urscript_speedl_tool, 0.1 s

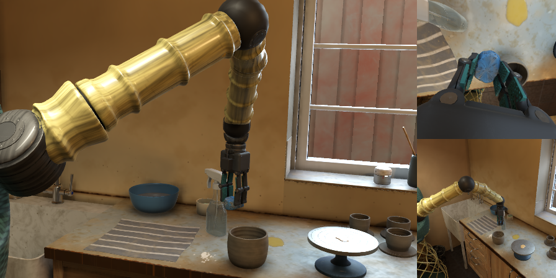R 89 434 1452, -1 100 -1, 72 0 -69, 43. Camera 609, 0 17 99, 100 -2 0

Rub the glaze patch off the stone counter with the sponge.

speedl(in_tool([0.210, 0.074, 0.069, -0.02, 0.01, 0.12]), a=5)
rq_move(159)
